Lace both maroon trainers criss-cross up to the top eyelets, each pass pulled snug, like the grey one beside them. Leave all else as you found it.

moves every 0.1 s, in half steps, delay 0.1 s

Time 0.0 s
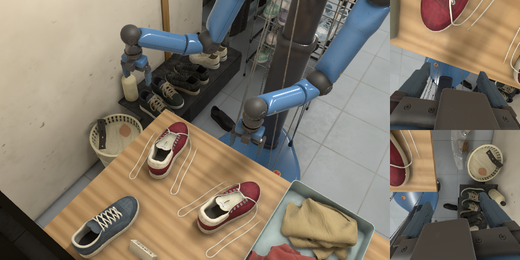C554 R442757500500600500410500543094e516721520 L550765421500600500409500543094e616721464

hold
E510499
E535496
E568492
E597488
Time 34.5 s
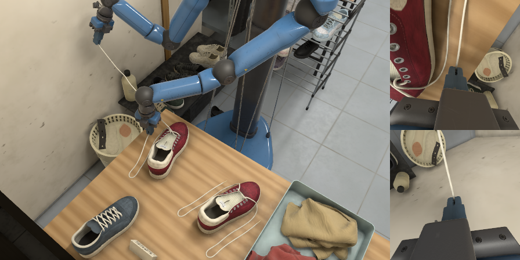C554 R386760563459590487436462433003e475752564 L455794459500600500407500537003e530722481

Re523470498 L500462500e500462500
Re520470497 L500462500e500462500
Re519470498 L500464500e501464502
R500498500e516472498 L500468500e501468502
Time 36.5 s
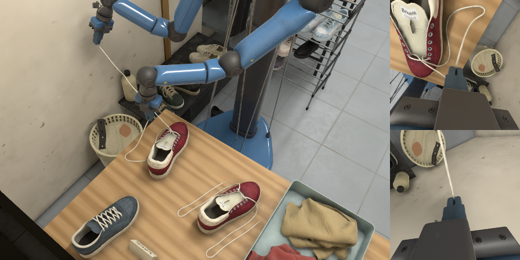C554 R386760563459590487436462433003e481742563 L458766459493600498408494538003e540720483

L546418488489510526500
L555412486487512530500
L570412480486516531500
L584418472484522529500
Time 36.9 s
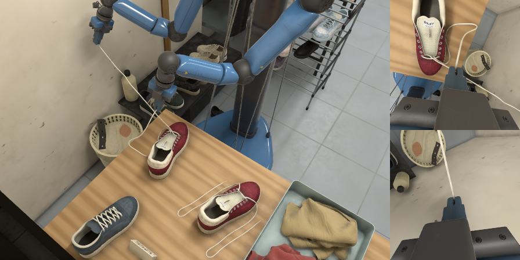C554 R386760563459590487436462433003e481742563 L467750457475596492413481545003e550729484

L595434463486524525500
L605452456486526521500
L611470454483528518500
L614480452484528515500
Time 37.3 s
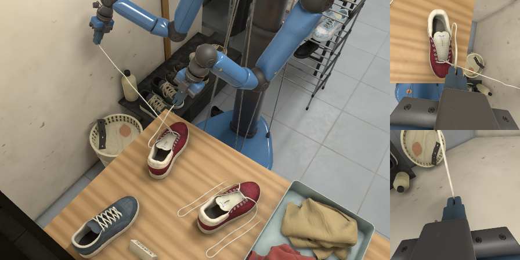C554 R386760563459590487436462433003e481742563 L488735449454588488427471562003e567738483

L615488451482528513500
L615492451480526510500
L617496452472524503500
L619498455466522498500
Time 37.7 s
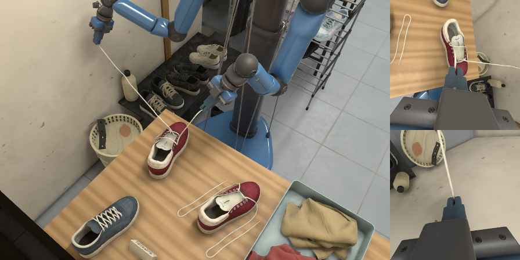C554 R386760563459590487436462433003e481742563 L513732439443581488445473579003e585744484

L620502457467526500500
L620506460472530503500
L621510464471532504500
L622514466467530502500
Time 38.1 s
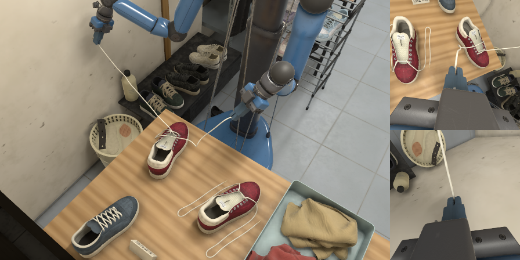C554 R386760563459590487436462433003e481742563 L539732430438576481463492593003e597746490

L623516470462528496500
L624518474456526491500
L619518478452522483500
L614520482453520478500
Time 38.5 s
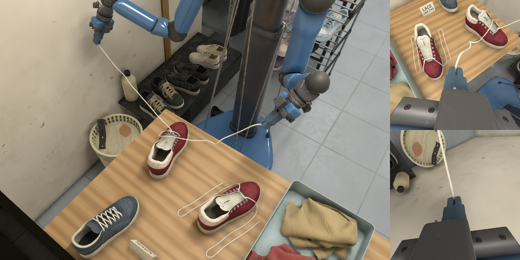C554 R386760563459590487436462433003e481742563 L565736424434571475484520597003e602747498

L608520484457518470500
L598518484460516467500
L564510489476510478500
L525504496493504490500
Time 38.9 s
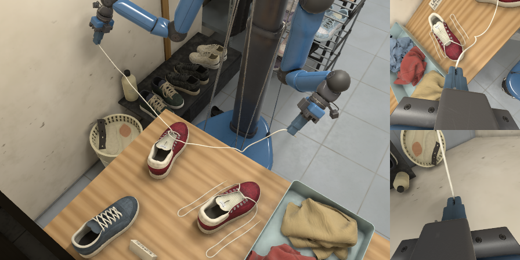C554 R386760563459590487436462433003e481742563 L590740420445572459506553585003e601747503

hold
hold
hold
L502500499
